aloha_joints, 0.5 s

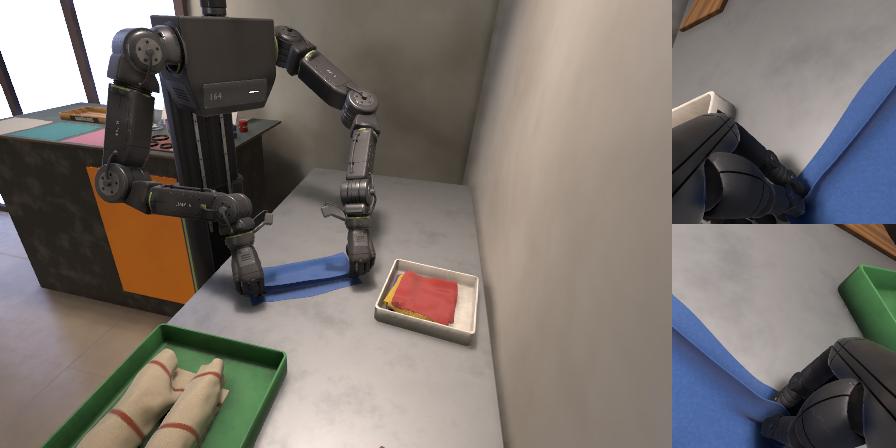R joints 3 24 -28 101 3 -72 57, 444 -189 821, -12 14 -98, 91 -37 -16, 0, tips 14 37 104, 19 45 106, 4 39 105, -11 38 102, -23 40 92. L joints 62 15 -102 62 59 -36 28, 554 24 825, -14 9 -99, -80 58 17, 0, tips 12 -37 105, 18 -44 106, 2 -38 105, -11 -38 102, -23 -39 92. Torso joints 851. Base. Camera 1059 -568 1383, -61 63 -48, 71 70 3
[1.084, 0.261, -1.783, 1.079, 1.032, -0.620, 0.483, 0.00, 0.012, -0.037, 0.105, 0.018, -0.044, 0.106, 0.002, -0.038, 0.105, -0.011, -0.038, 0.102, -0.023, -0.039, 0.092, 0.048, 0.420, -0.481, 1.767, 0.046, -1.254, 0.988, 0.00, 0.014, 0.037, 0.104, 0.019, 0.045, 0.106, 0.004, 0.039, 0.105, -0.011, 0.038, 0.102, -0.023, 0.040, 0.092, 0.851, 0.000, 0.000, 0.000]

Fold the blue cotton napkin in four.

[1.082, 0.253, -1.784, 1.064, 1.042, -0.625, 0.470, 0.00, 0.014, -0.056, 0.097, 0.016, -0.032, 0.101, 0.003, -0.037, 0.103, -0.011, -0.043, 0.102, -0.025, -0.043, 0.093, 0.053, 0.419, -0.479, 1.754, 0.055, -1.251, 0.982, 0.00, 0.014, 0.052, 0.097, 0.017, 0.034, 0.101, 0.003, 0.038, 0.103, -0.011, 0.042, 0.103, -0.024, 0.044, 0.092, 0.851, 0.000, 0.000, 0.000]
